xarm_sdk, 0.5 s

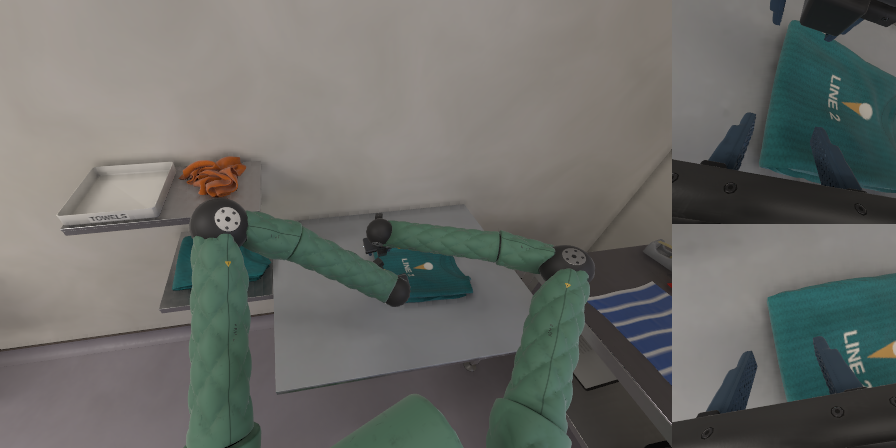R 816 -179 99, 43 -18 -89, 3 -98 21, 60. L 673 -183 93, 68 -17 -71, 4 -96 26, 58. Base. Camera 33 79 966, 74 -8 -67, -10 -99 2
right.set_servo_cartesian([816.1, -179.4, 99.0, 166.8, -24.4, 7.4])
right.set_gripper_position(464)
left.set_servo_cartesian([672.6, -183.5, 93.5, 159.7, -40.4, 15.8])
left.set_gripper_position(451)
base.move(0.0, 0.0, 0.0)

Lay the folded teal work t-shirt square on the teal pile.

right.set_servo_cartesian([816.5, -178.5, 78.3, 166.8, -24.3, 7.1])
right.set_gripper_position(452)
left.set_servo_cartesian([672.6, -182.8, 74.3, 161.0, -40.6, 14.7])
base.move(0.0, 0.1, 0.0)
